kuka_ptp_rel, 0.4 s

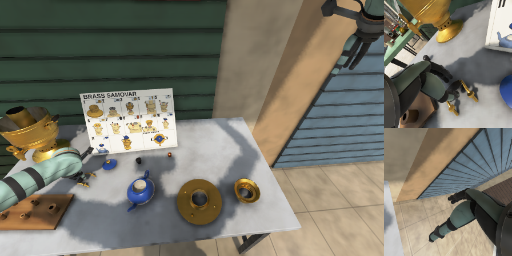R joints 130 87 -99 90 -143 123 -142, 520 -440 480, 1 0 -100, 50 -87 1, 81, tips 13 -10 103, 18 89 104, 3 90 105. L joints 48 60 -55 80 65 -90 142, 554 423 25, 11 -14 -99, -26 -96 10, 32, tips 13 -17 104, 20 -62 105, 5 -61 105. Torso joints 220. Base. Camera 163 -9 629, 73 -9 -67, -10 -99 2

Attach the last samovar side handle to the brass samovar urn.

L: PTP_REL {A1 -0.35, A2 -0.89, A3 -0.25, A4 -1.31, A5 -1.11, A6 1.21, A7 -0.44}
L: GRIP(32.1)
